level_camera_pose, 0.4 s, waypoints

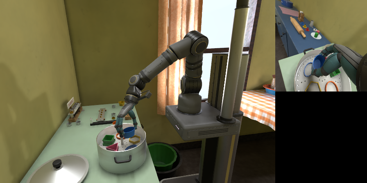R -50 334 558, 20 94 -27, -81 0 -59, 52, tips 11 7 105, 18 72 105, 4 72 105. Base. Camera 493, -1 29 96, 100 4 0
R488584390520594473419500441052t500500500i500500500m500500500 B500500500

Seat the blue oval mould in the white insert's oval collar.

R489595387523594475427500431038t500507500i499496500m500497500 B499500500
